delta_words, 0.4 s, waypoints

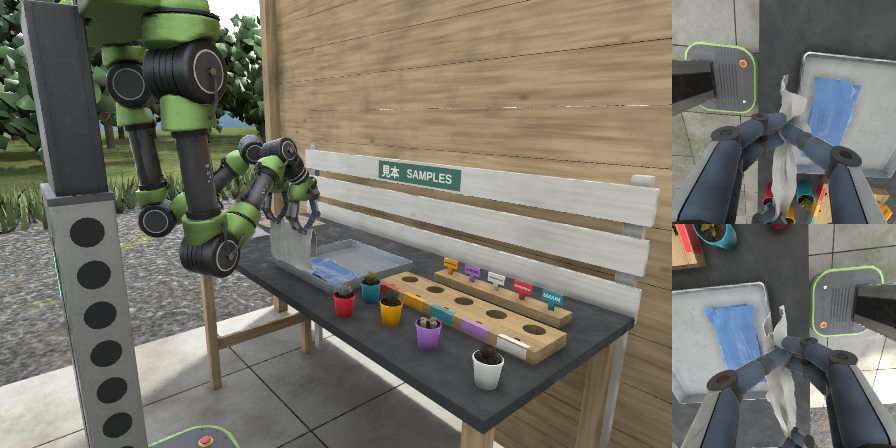R -95 327 1215, 0 100 1, -80 1 -59, 0, tips 0 -5 141, 12 6 144, -12 7 144. L -190 327 1345, 1 100 1, 80 -1 60, 0, tips 0 6 142, 12 -5 144, -12 -5 144. Base. Camera 1320, 0 25 97, 100 1 0

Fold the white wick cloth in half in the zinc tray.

R left 7 down 1 near 6 tipnear 1t500521487i500483491m500482491 L left 8 near 5 tipaway 0t500479487i500516492m500517491 B500500500
